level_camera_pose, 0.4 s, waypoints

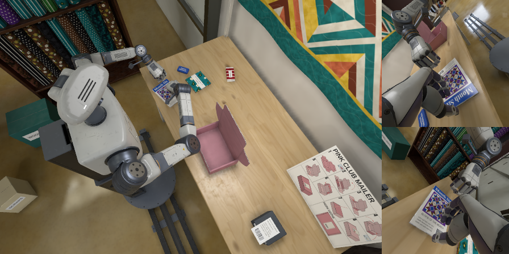R -137 1152 738, 5 99 16, -67 -8 73, 25, tips 19 1 124, 20 40 114, 5 42 112, -11 44 112, -28 57 109. L -230 1152 838, 16 99 3, -67 9 74, 24, tips 20 -1 125, 20 -40 114, 5 -41 112, -11 -43 113, -28 -57 109. Base. Camera 2021, -2 92 40, 100 2 0
R466788434505599516433492573025t500500500i500500500m500500500r500500500l500500500 L443788459516599503433509574024t500500500i500500500m500500500r500500500l500500500 B500500500

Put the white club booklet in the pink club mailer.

R466801435 L444801459516599503432509573024t500501500r500499500l500499500
